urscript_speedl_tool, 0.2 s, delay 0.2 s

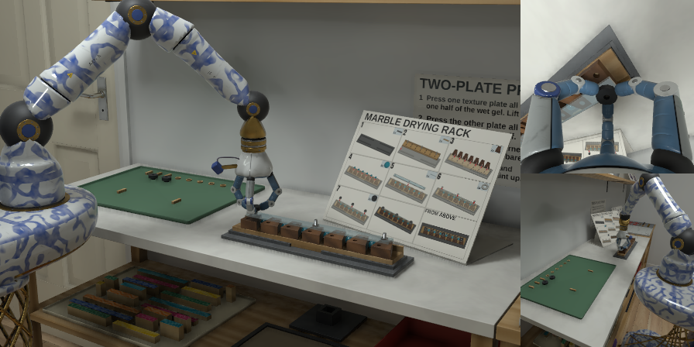R -20 536 1659, 0 100 0, 18 0 98, 25, tips 0 -22 132, 17 11 132, -17 11 132. Base. Camera 597, 0 26 97, 100 1 0

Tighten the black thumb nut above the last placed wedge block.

speedl(in_tool([0.002, -0.002, 0.000, -0.01, 0.00, 2.24]), a=5)
rq_move(215)
set_thumb([0.000, 0.000, 0.000])
set_index([0.000, 0.000, 0.000])
set_middle([0.000, 0.000, 0.000])
set_base([0.000, 0.000, 0.00])
